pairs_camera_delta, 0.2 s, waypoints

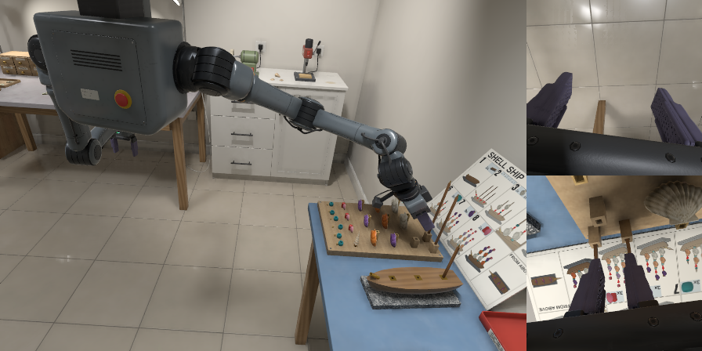R 475 136 927, 59 70 40, 2 -51 86, 26. L -662 -115 1526, -6 86 51, -97 -18 18, 94. Base. Camera 1430, 6 -86 -51

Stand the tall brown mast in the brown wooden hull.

R: position x=+4 y=-3 z=+22 rotation rx=-0.1 ry=+0.3 rz=-0.6 | L: position x=+0 y=+1 z=-1 | base forward=+0 left=+0 turn_left=+0.0
